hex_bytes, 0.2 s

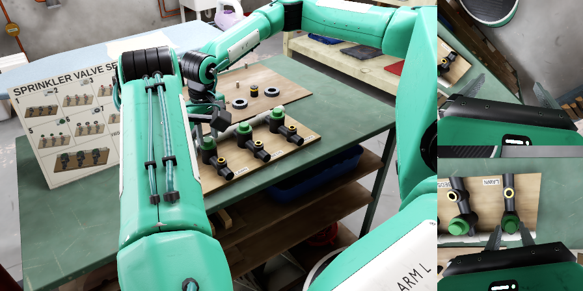R -76 528 737, -1 100 0, -78 0 -62, 39. L -105 389 400, 0 100 0, -37 0 -93, 110. Base. Camera 629, -5 61 79, 100 8 0

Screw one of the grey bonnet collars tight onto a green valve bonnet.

77A73D7317FB80C800A60800800800800800800000800800800
